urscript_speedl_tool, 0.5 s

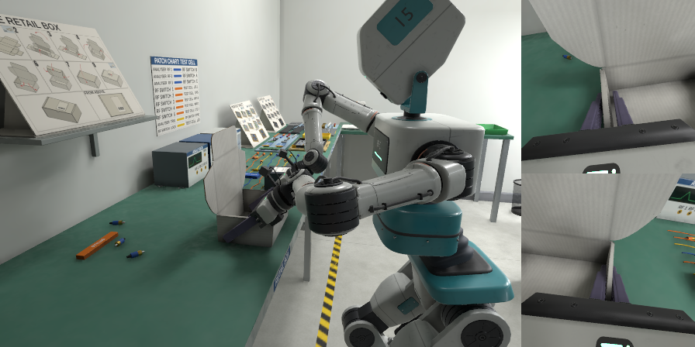R -25 434 1179, -75 63 20, 26 1 97, 10. L -88 438 954, -74 63 21, 27 -1 96, 23. Base. Camera 461, 0 26 96, 100 1 0

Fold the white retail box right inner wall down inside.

speedl(in_tool([-0.018, 0.000, 0.017, 0.00, 0.05, 0.00]), a=5) # right
rq_move(241) # right
speedl(in_tool([-0.001, -0.001, 0.000, 0.00, 0.00, 0.00]), a=5) # left
rq_move(208) # left
set_base([0.000, 0.000, 0.000])
